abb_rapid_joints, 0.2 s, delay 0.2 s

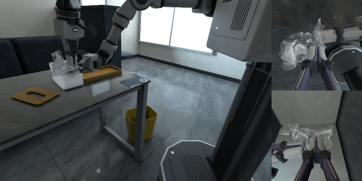R joints 96 -8 68 118 -77 -66, 700 28 913, 38 93 0, 0 0 -100, 0. L joints 122 -20 67 18 -46 -29, 686 52 953, 13 -9 -99, -57 -82 0, 2. Torso joints 659. Camera 479 547 1096, -3 -89 -45, -100 2 4
T_ROB_R: MoveAbsJ [96.0,-8.3,68.4,117.9,-77.3,-65.9], vmax, fine, tool0;
T_ROB_R: g_MoveTo 0.0;
T_ROB_L: MoveAbsJ [121.8,-19.6,66.9,17.9,-45.6,-29.0], vmax, fine, tool0;
T_ROB_L: g_MoveTo 1.6;
Set_torso [658.9];

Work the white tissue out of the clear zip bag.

T_ROB_R: MoveAbsJ [96.7,-8.7,70.8,118.6,-78.1,-67.4], vmax, fine, tool0;
T_ROB_R: g_MoveTo 0.4;
T_ROB_L: MoveAbsJ [120.7,-16.2,65.8,24.9,-50.4,-36.8], vmax, fine, tool0;
T_ROB_L: g_MoveTo 0.0;
